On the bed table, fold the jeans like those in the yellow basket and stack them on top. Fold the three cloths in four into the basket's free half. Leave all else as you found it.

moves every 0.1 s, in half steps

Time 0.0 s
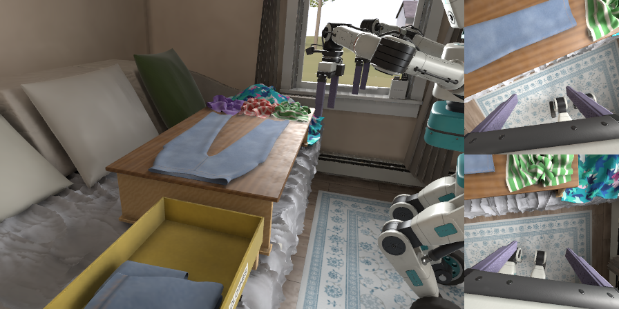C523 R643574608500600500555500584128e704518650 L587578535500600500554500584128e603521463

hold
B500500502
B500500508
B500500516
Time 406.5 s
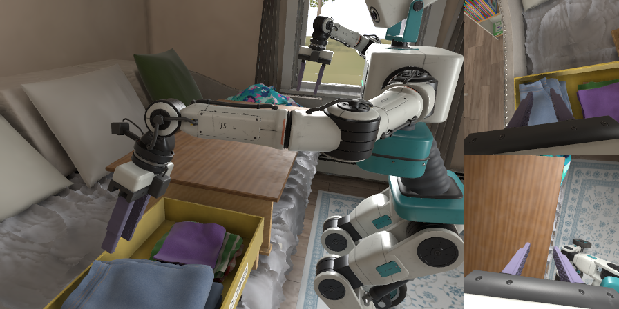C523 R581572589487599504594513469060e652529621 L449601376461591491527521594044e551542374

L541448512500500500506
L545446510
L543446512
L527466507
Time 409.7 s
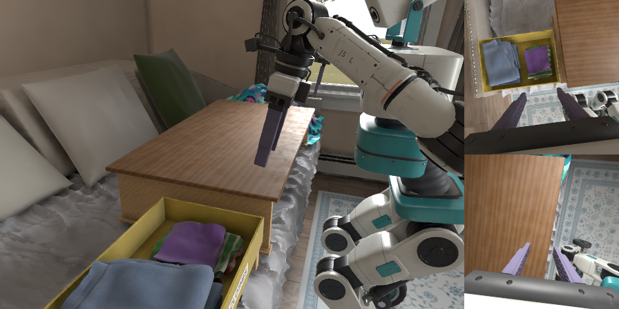C523 R581572589487599504594513469060e652529621 L520567404480598507531500595080e582538356

done
